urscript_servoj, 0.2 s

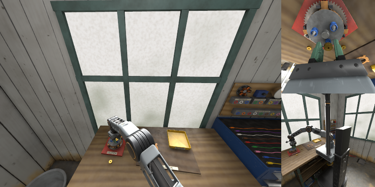R joints -39 60 58 0 62 169, 529 383 96, 1 0 -100, 77 -64 0, 32. Torso joints 574. Base. Camera 31 170 771, 89 3 -46, 4 -100 0
servoj([-0.6844, 1.0395, 1.0051, -0.0025, 1.0884, 2.9478])
rq_move(167)
set_torso([0.574])
set_base([0.000, 0.000, 0.0000])

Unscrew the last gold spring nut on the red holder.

servoj([-0.6848, 1.0387, 1.0042, -0.0026, 1.0901, 2.9478])
rq_move(254)
set_base([0.000, 0.000, 0.0002])
